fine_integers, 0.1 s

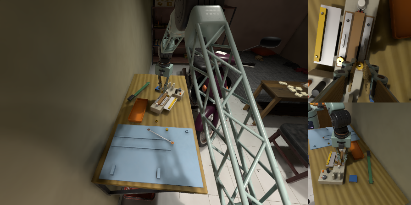R 933 216 111, 0 0 -100, 36 93 0, 19. Camera 63 217 760, 73 6 -68, 9 -100 0
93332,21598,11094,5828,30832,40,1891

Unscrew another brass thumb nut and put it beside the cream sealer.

91828,21260,12062,10593,29620,-7,0
